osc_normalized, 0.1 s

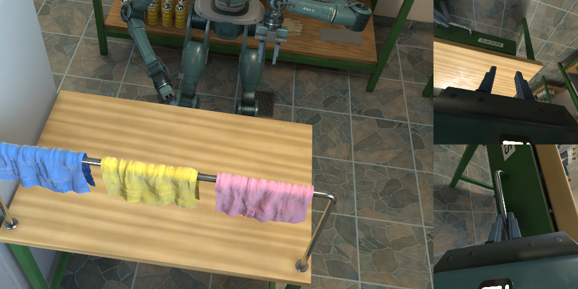R 465 -132 696, 67 58 -46, 56 0 83, 12. L 391 168 982, 42 0 -91, 0 100 0, 40. Base. Camera 1756 58 2210, -61 -2 -79, -11 99 7

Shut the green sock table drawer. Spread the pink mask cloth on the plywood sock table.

[0.013, 0.000, 0.000, 0.000, 0.000, 0.000, 1.00, 0.000, 0.000, 0.000, 0.000, 0.000, 0.000, 0.26, 0.000, 0.000, 0.000]
